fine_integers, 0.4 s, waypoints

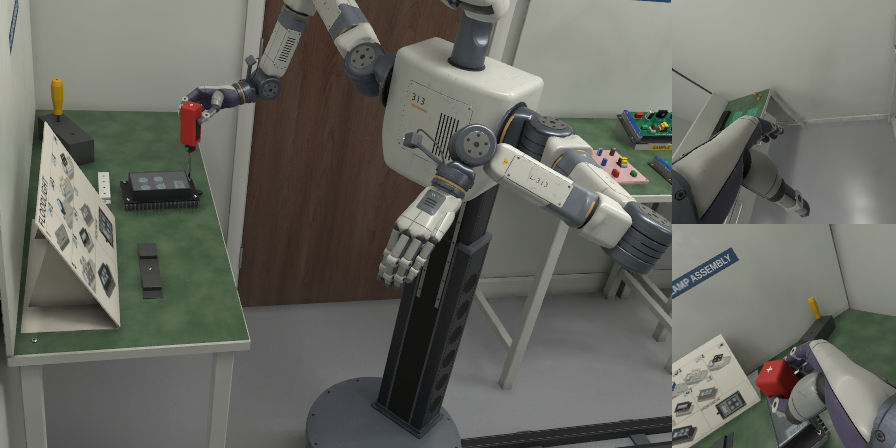R 212 -641 211, 88 23 -41, 26 -96 4, 36, tips 15 23 124, 21 74 125, 5 74 125, -12 74 122, -28 71 109. L 523 219 376, 0 0 -100, -100 0 0, 96, tips 15 12 123, 21 -106 124, 4 -106 125, -13 -107 122, -28 -104 102. Base. Camera 1523 749 1130, -70 -48 -53, -63 76 14
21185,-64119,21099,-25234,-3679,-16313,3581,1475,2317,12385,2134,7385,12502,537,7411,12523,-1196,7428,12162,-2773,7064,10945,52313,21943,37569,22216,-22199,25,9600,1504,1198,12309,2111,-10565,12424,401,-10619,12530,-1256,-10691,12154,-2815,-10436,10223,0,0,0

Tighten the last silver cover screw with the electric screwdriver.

21245,-64145,20492,-25352,-3531,-16208,2102,1252,5440,11275,2032,5262,11910,439,6237,12134,-1152,6857,12022,-2766,7050,10944,52417,21781,37554,22220,-22202,-3,9600,1503,1195,12310,2112,-10563,12425,401,-10616,12531,-1257,-10692,12153,-2815,-10435,10223,4,0,3
